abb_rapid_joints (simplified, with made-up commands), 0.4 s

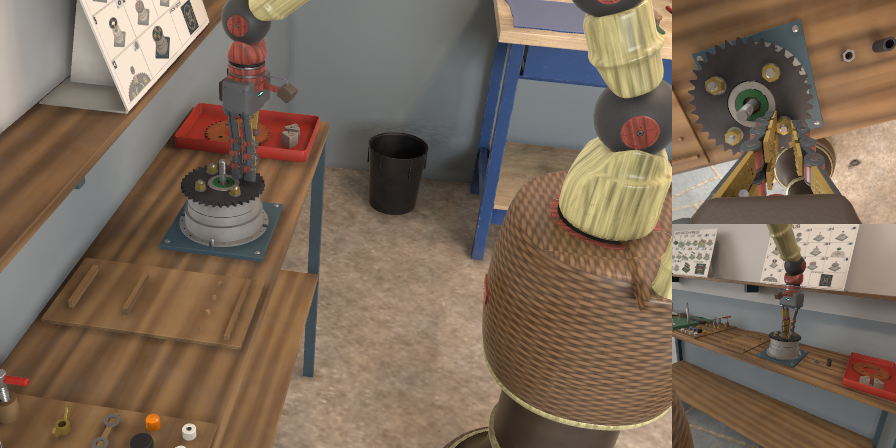R joints 7 25 29 77 2 49 6, 651 -43 121, 0 0 -100, -25 -97 0, 16. Torso joints 246. Base. Camera 373 1166 800, 7 -84 -54, -99 -12 6
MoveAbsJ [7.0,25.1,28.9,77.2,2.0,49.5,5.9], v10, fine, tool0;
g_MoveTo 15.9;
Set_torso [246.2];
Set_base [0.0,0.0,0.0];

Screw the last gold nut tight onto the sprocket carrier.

MoveAbsJ [7.0,25.0,28.8,77.2,2.1,49.7,12.2], v10, fine, tool0;
g_MoveTo 8.2;
